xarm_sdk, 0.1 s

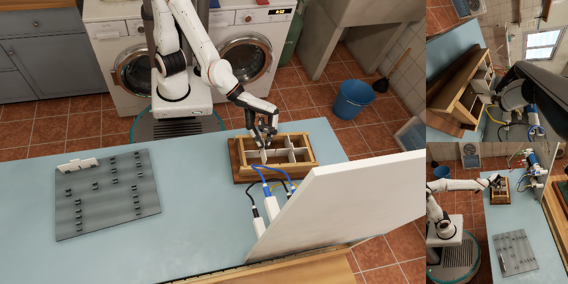R 554 305 938, 71 8 -70, 1 99 12, 0, tips 22 57 176, 24 76 178, 9 64 89, -15 61 79, -30 57 77. Camera 1043 23 1733, -54 11 -84, 13 99 5
arm.set_servo_cartesian([554.1, 305.4, 938.1, 170.0, 44.7, 172.1])
arm.set_gripper_position(0)
arm.move_thumb(21.6, 57.0, 175.8)
arm.move_index(23.7, 76.4, 177.8)
arm.move_middle(9.3, 63.8, 88.6)
arm.move_ring(-14.6, 60.8, 79.4)
arm.move_little(-30.4, 57.4, 76.5)

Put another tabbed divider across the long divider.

arm.set_servo_cartesian([553.4, 305.3, 933.3, 170.0, 44.7, 172.1])
arm.move_thumb(23.4, 72.0, 170.3)
arm.move_index(26.1, 61.1, 172.1)
arm.move_middle(9.2, 63.3, 89.1)
arm.move_ring(-14.1, 60.5, 79.0)
arm.move_little(-29.1, 57.3, 77.1)
